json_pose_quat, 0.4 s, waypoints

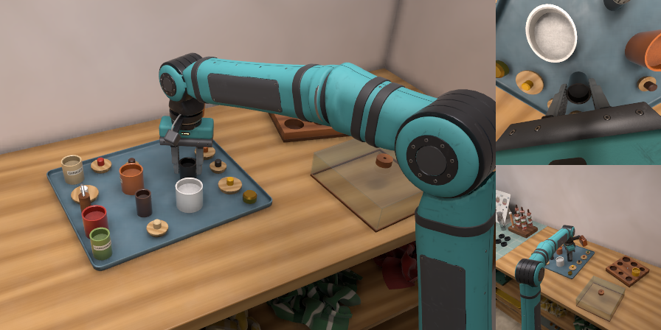R 602 434 42, 0 0 -100, 15 99 0, 39. Base. Camera -353 460 748, 80 -13 -59, -13 -99 4
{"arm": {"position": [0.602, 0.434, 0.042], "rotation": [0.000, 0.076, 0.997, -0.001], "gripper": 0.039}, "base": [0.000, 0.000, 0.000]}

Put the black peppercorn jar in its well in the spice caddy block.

{"arm": {"position": [0.605, 0.428, 0.067], "gripper": 0.000}}
